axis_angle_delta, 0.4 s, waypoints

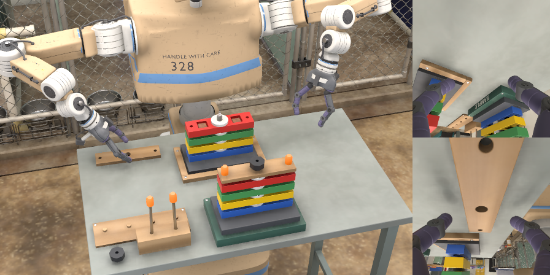R 248 -277 894, 2 59 -81, -100 3 0, 76, tips 0 -47 146, 0 46 146. L 346 274 995, 24 -33 -91, 82 58 0, 70, tips 0 44 146, 0 -43 147. Base. Camera 1748 -357 2168, -75 17 -64, 22 97 -1

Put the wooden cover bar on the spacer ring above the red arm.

right position: 0.0 0.0 -1.7; gripper: 4.8; thumb: 0.0 1.6 0.0; index: 0.0 -1.6 0.0
left position: 0.0 0.0 0.0; gripper: 6.9; thumb: 0.0 -0.1 0.1; index: 0.0 0.0 0.1
base: 0.0 0.0 0.0
